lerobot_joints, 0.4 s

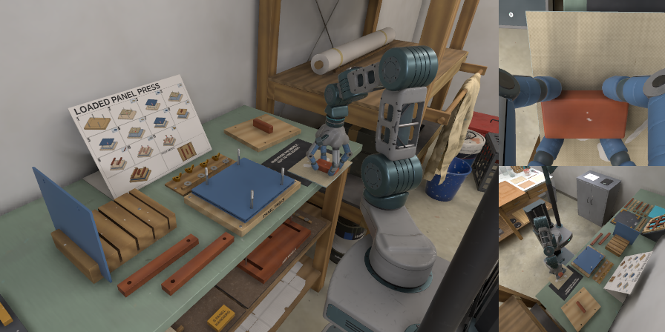R joints 50 -19 1 128 0 51 12, 413 -270 26, 0 0 -100, 74 -67 0, 62, tips 0 -40 156, 40 0 157, 0 41 157, -41 0 157. Torso joints 545. Base. Camera -32 687 666, 54 -65 -54, -76 -65 2
{"j1.pos": 49.5, "j2.pos": -19.1, "j3.pos": 0.9, "j4.pos": 128.0, "j5.pos": 0.0, "j6.pos": 51.3, "j7.pos": 12.0, "grip.pos": 38, "thumb_x.pos": 0.0, "thumb_y.pos": -40.0, "thumb_z.pos": 156.4, "index_x.pos": 40.2, "index_y.pos": 0.0, "index_z.pos": 156.8, "middle_x.pos": 0.0, "middle_y.pos": 40.6, "middle_z.pos": 156.6, "ring_x.pos": -40.7, "ring_y.pos": 0.0, "ring_z.pos": 157.0, "t1.pos": 545.2, "forward.pos": 0.0, "left.pos": 0.0, "turn_left.pos": 0.0}

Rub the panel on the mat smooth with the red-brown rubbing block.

{"j1.pos": 52.2, "j2.pos": -17.0, "j3.pos": 6.3, "j4.pos": 122.2, "j5.pos": 0.1, "j6.pos": 51.9, "j7.pos": 7.4, "grip.pos": 29, "thumb_x.pos": 0.0, "thumb_y.pos": -17.0, "thumb_z.pos": 147.9, "index_x.pos": 5.5, "index_y.pos": 0.0, "index_z.pos": 141.1, "middle_x.pos": -2.0, "middle_y.pos": 5.6, "middle_z.pos": 141.7, "ring_x.pos": -4.1, "ring_y.pos": 0.0, "ring_z.pos": 140.3, "t1.pos": 544.6, "forward.pos": 0.0, "left.pos": 0.0, "turn_left.pos": 0.0}
